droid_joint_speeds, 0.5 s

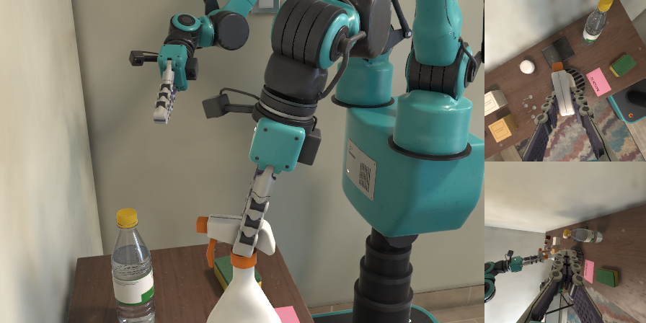R joints -17 33 137 60 59 16, 598 183 310, 27 87 -43, -12 -41 -91, 0. L joints 46 35 115 14 83 -63, 516 573 274, 25 -7 -97, -29 -96 0, 23. Torso joints 213. Camera 632 1130 616, -18 -90 -39, -98 19 0

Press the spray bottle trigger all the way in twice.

[0.00, 0.00, 0.00, 0.00, 0.00, 0.00, 1.00, 0.00, 0.03, 0.06, 0.00, 0.00, 0.00, 1.00, 0.000]
